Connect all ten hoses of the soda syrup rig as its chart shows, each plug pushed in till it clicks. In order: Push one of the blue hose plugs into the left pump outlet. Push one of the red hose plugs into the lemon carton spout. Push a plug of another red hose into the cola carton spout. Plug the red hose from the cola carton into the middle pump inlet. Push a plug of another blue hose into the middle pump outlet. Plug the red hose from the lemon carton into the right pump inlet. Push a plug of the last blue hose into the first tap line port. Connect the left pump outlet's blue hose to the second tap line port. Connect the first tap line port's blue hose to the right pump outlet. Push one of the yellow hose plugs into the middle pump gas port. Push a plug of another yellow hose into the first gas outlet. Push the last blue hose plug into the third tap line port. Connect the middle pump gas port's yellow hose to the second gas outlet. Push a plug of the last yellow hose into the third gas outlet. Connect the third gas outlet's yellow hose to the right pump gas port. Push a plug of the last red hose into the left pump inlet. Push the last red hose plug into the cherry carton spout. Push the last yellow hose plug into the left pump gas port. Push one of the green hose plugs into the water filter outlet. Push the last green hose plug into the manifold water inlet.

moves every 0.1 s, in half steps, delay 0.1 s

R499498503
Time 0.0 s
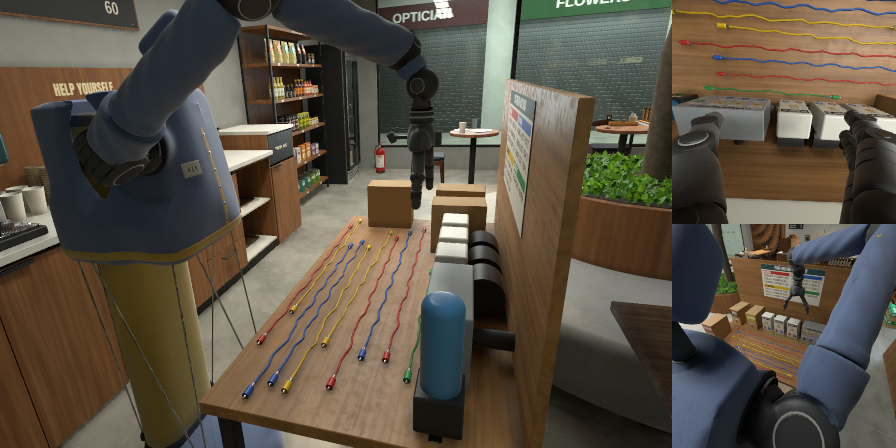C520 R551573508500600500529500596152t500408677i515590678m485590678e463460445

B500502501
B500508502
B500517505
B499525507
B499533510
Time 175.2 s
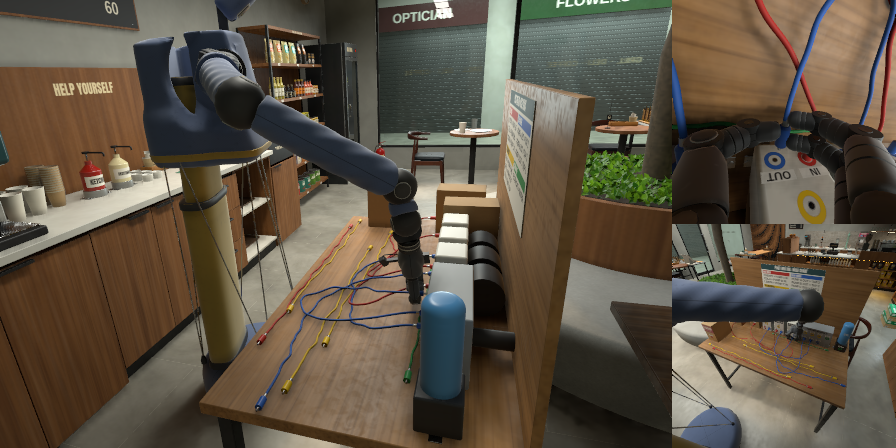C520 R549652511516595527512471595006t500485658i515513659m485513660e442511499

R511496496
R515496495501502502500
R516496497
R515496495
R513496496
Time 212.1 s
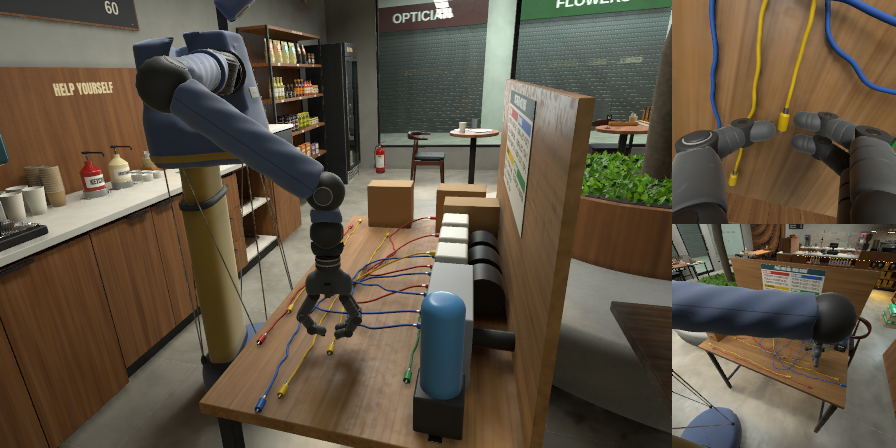C520 R489649463498600493600502497019t500478659i515520660m485520660e404498489

R496526501500494500500
R497534503500492500500
R497536503
R495528504
R497520503
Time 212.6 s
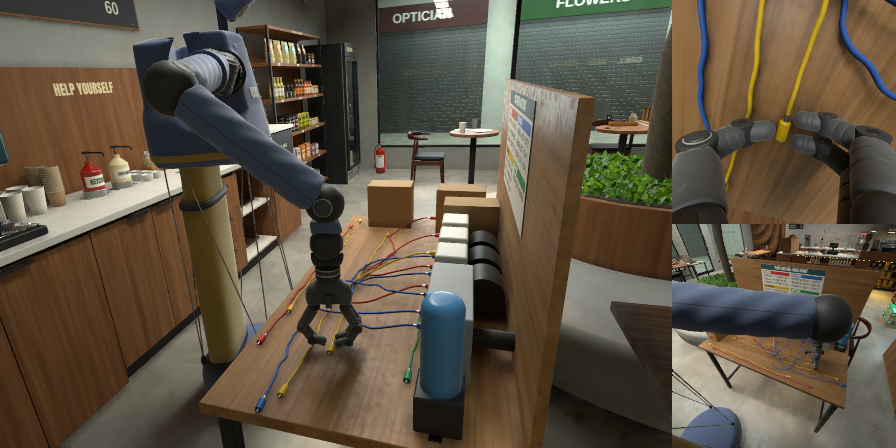C520 R488657463499600493600502502019t500478659i515520660m485520660e407501490

R497514503
hold
R497504503
Ri500501502
hold
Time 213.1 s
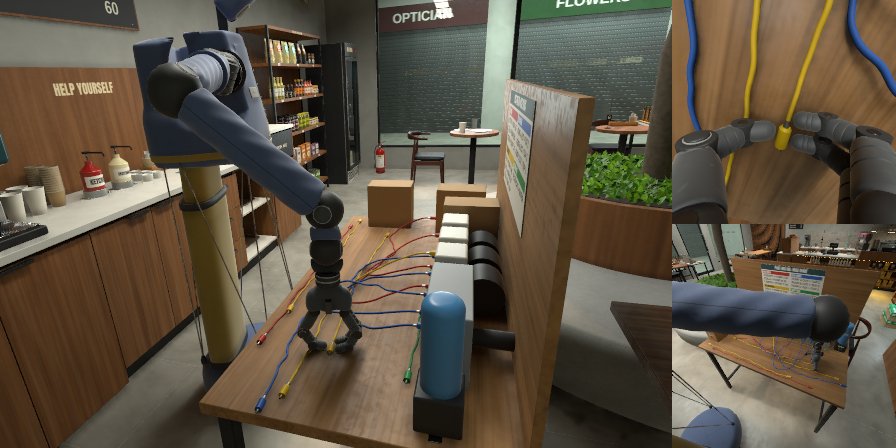C520 R488660463499600493600501502019t500478658i515520658m485520660e409502490

Ri500501503
Rt500505501i500497502m500495500
hold
R497504503498498501500i500497501m500495500
Rt500503500i500497501m500495500
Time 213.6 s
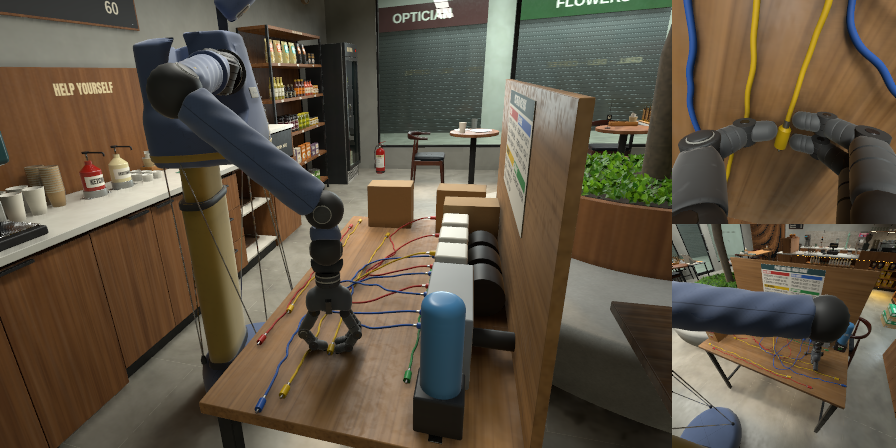C520 R489660463499600494600501502013t500482658i515518659m485517660e408502490

Rt500498500i500497501m500500499
Rm500501500
Ri500497502
Ri500497502
Ri500497502
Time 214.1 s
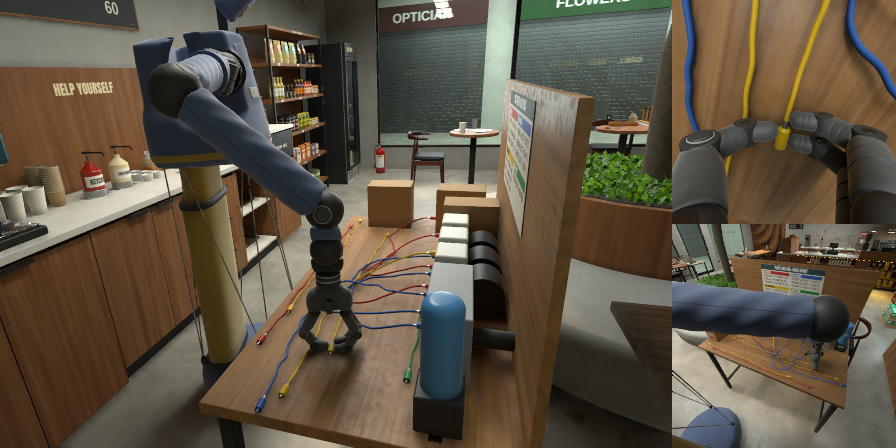C520 R489660463500600493600501502012t500481658i515515658m485516660e409502490

Ri500497502
Ri500497502
Ri500497502
Ri500497502
Ri500496502
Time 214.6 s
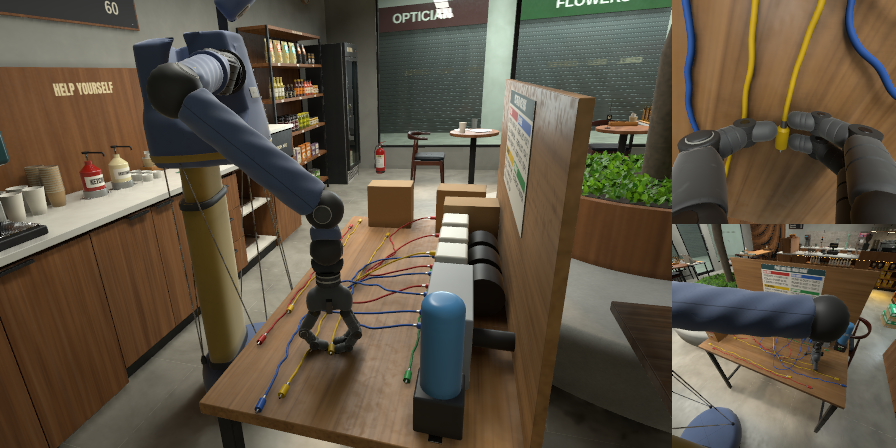C520 R489660463500600493600500502011t500481658i515512659m485516660e408502490

Rt500502500i500500501m500498500
Rt500506498i500497499m500495498
Rt500510495i500494497m500492496
Rt500511495i500493497m500491496
R494500502
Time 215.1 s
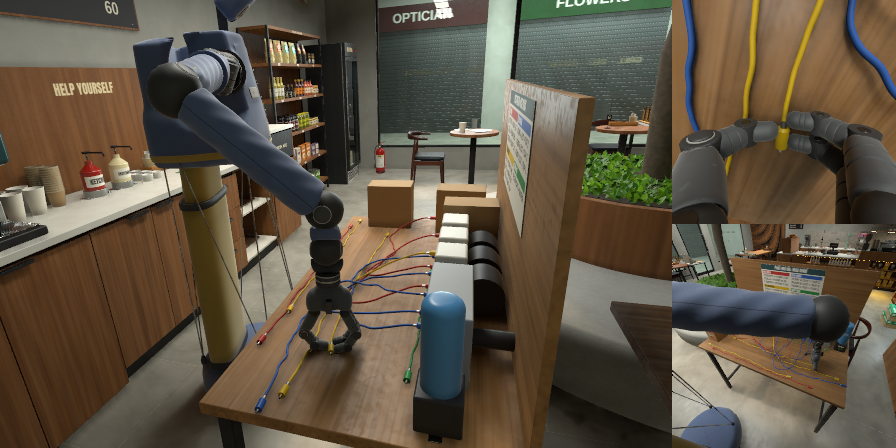C520 R489660463500600493600500502008t500483658i515512658m485515660e408502490

R494496502i500493498m500492496
R494488502m500491496
R496476501t500509495i500492497
R499466503
R499462503
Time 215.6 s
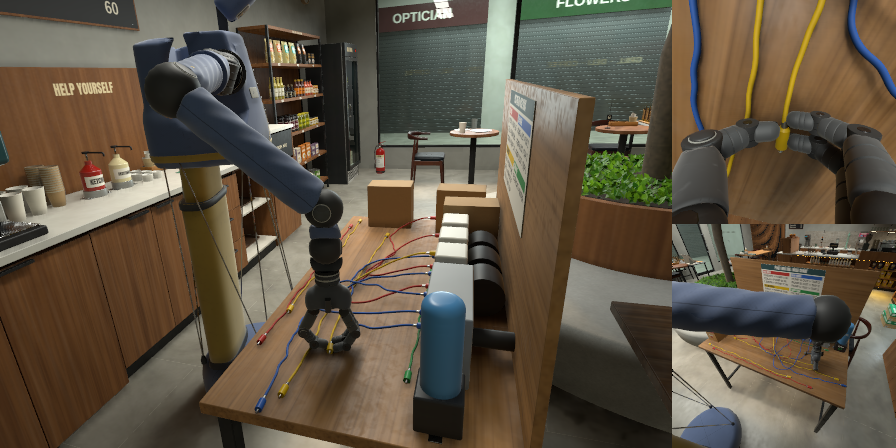C520 R488658463499600493600501502007t500484657i515512659m485514660e407501490

R496466501
R499476503
R499486503
hold
hold
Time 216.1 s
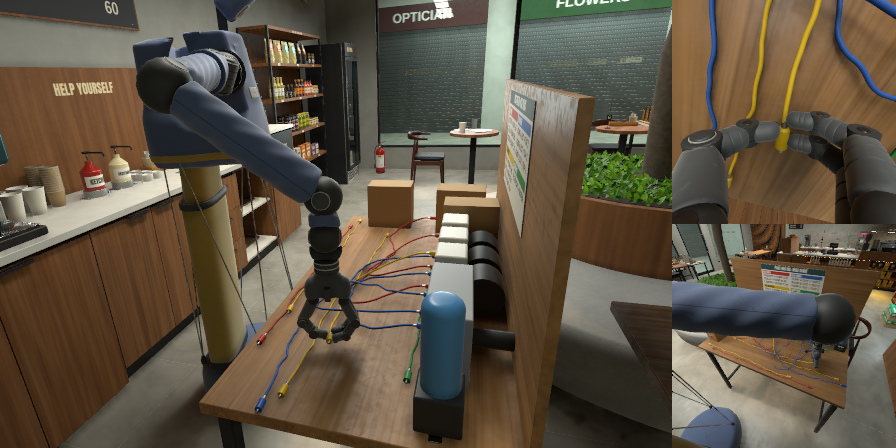C520 R488652463499600493600501503007t500484657i515512659m485515660e404499489

hold
R497488503
R497478503
R499462503
R501450502500498500500
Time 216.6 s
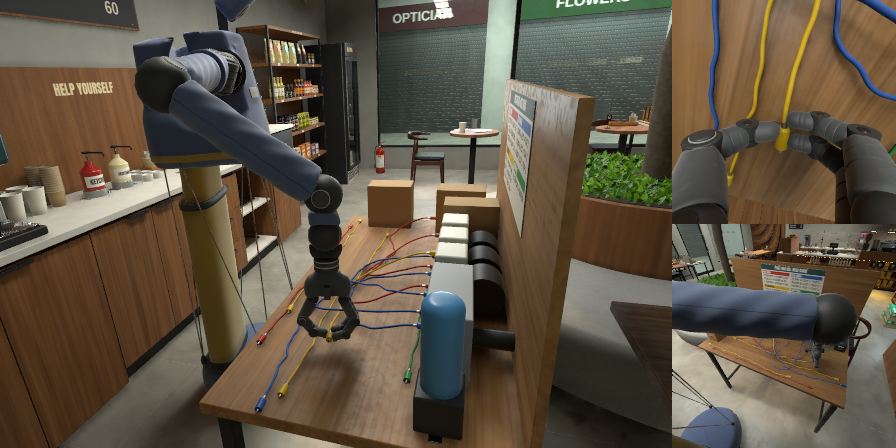C520 R488650463499600493600501502007t500484657i515512660m485515660e403498489

R509448508500492500500
R517454514500484500500
R529464520500474500500
R535474525501468502500
R547478531501458502500
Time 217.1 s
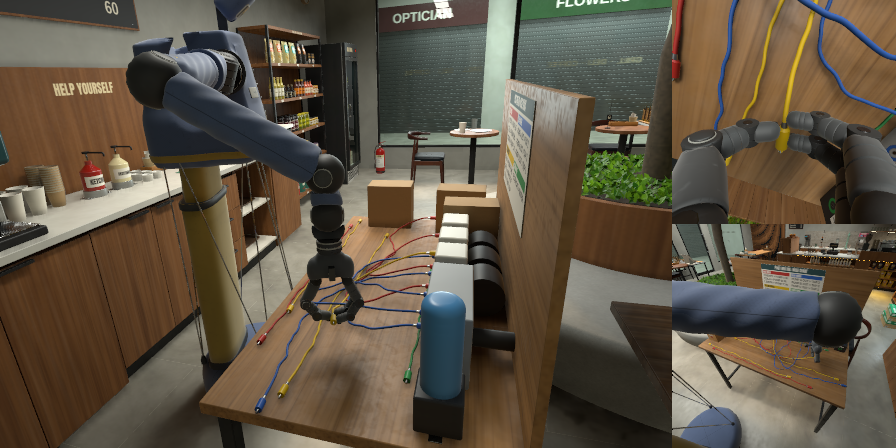C520 R492639465500600493599501513007t500484657i515512660m485515660e400496489

R553476536500452500500
R559474540500446500500
R561470542500444500500
R564470543500444500500e549504503
R564472543500444500500
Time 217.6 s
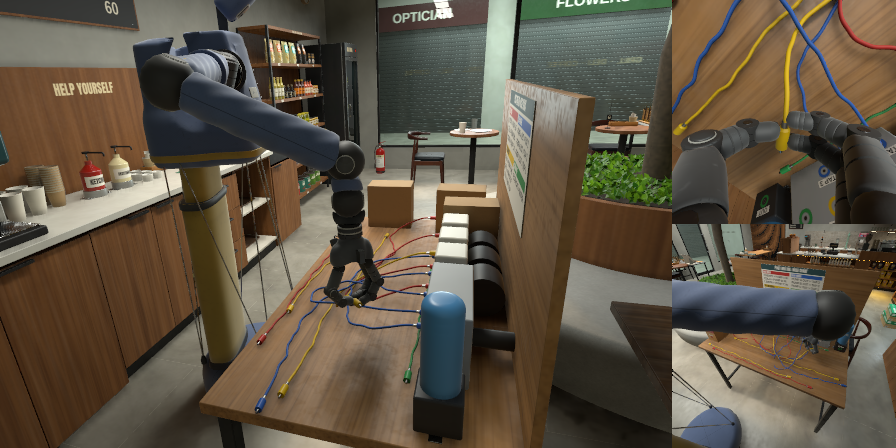C520 R506633474503600493584501554007t500484657i515512660m485515660e407497489

R565470540500444500500
R561472540500444500500
R560472538500448500500
R552476534500454500500
R547484529500460500500
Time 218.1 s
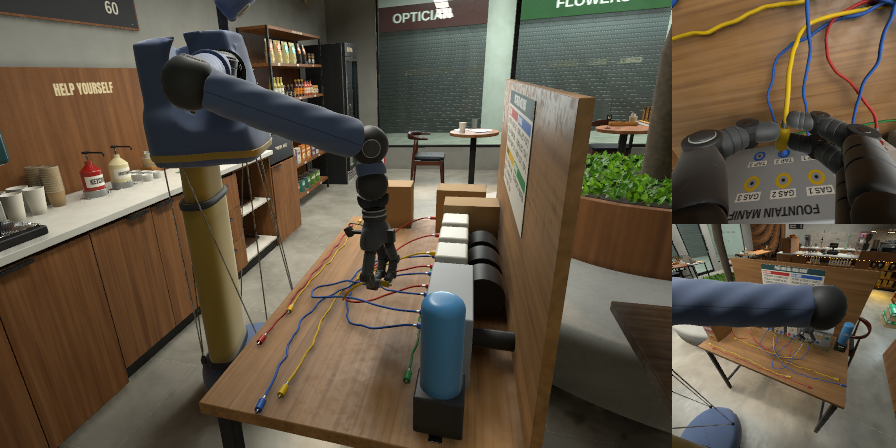C520 R523627484506600496547501588007t500484657i515512660m485515660e418498491

R543492522500468500500e545502509
R546508513500478500500
R549522502500486500500
R544534495500492500500
R537536493
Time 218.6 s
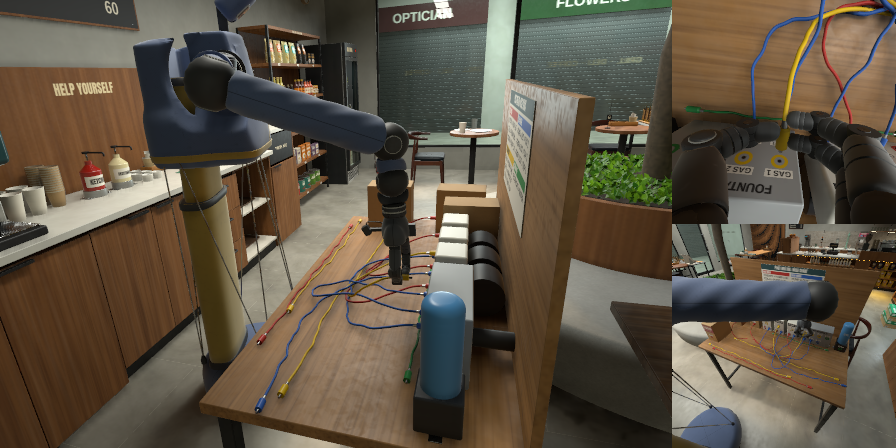C520 R536628488506600497523501597007t500484657i515512660m485515660e430500494

R525526492
R513514496
hold
hold
hold
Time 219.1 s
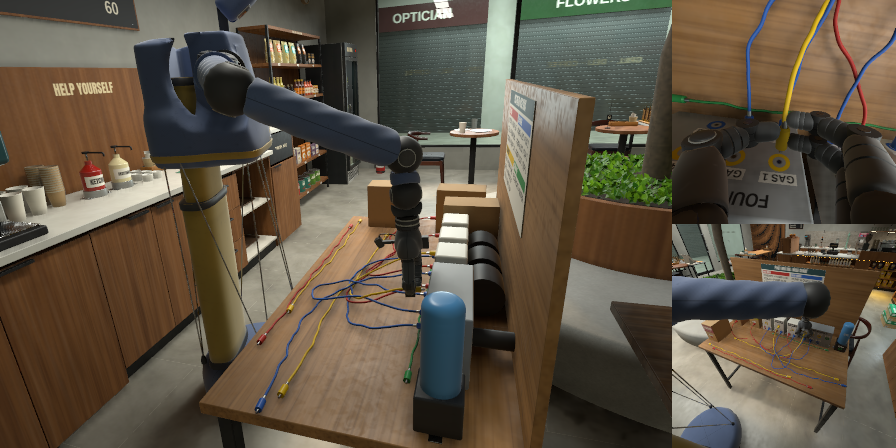C520 R542635487506600498522501598007t500484657i515512660m485515660e437503496

hold
hold
R503498501t500514492i500487493m500486492
R506496500t500518490i500484491m500483490
R512496498t500518489
